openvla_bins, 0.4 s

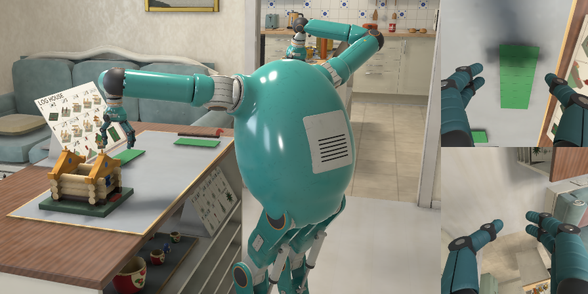R 325 -318 2268, -6 82 57, -90 -29 32, 34, tips 0 -26 145, 12 25 147, -12 25 147. L -398 -16 1962, 1 95 31, -94 -10 33, 94, tips 0 56 145, 12 -55 147, -12 -55 146. Base. Camera 669, -1 -95 -30

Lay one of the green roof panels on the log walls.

128 128 128 128 128 128 69 128 128 128 128 128 128 128 128 128 138 139 171 127 130 128 191 128 128 128 128 128 128 128 128 128 128 128 128
